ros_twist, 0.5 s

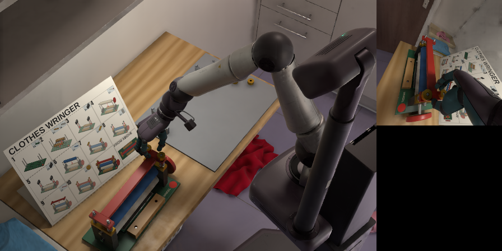R 429 304 177, 0 0 -100, 19 98 0, 26, tips 17 28 124, 24 67 125, 8 71 126, -10 41 66, -22 39 59. Base. Camera -410 838 1534, 49 -39 -78, -62 -78 0

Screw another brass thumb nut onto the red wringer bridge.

twist: {linear: {x: 0.038, y: 0.048, z: -0.001}, angular: {x: 0.00, y: 0.00, z: 0.00}}
gripper: {position: 0.025}
thumb: {thumb_x: 0.000, thumb_y: 0.000, thumb_z: 0.000}
index: {index_x: -0.002, index_y: -0.003, index_z: 0.001}
middle: {middle_x: 0.000, middle_y: 0.000, middle_z: -0.001}
ring: {ring_x: 0.000, ring_y: 0.000, ring_z: 0.000}
little: {little_x: 0.000, little_y: 0.000, little_z: 0.000}
cmd_vel: {linear: {x: 0.000, y: 0.000}, angular: {z: -0.002}}
